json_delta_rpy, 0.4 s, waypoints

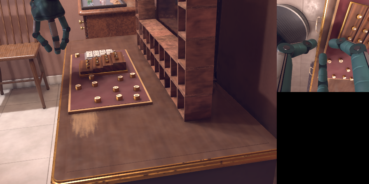R 433 -31 871, 7 -1 -100, 53 -84 4, 29, tips 0 -23 152, 20 11 153, -20 11 153. Base. Camera -124 -877 1143, 67 62 -41, 66 -75 -5

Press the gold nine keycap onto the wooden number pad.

{"arm": {"position": {"x": -0.1, "y": -0.2, "z": 0.1}, "rotation": {"roll": 0.1, "pitch": 0.0, "yaw": 0.0}, "grip": 0.20, "thumb": {"thumb_x": 0.0, "thumb_y": 0.3, "thumb_z": -0.1}, "index": {"index_x": 0.4, "index_y": -0.1, "index_z": 0.1}, "middle": {"middle_x": -0.4, "middle_y": 0.0, "middle_z": 0.1}}, "base": {"forward": 0.0, "left": 0.0, "turn_left": 9.2}}
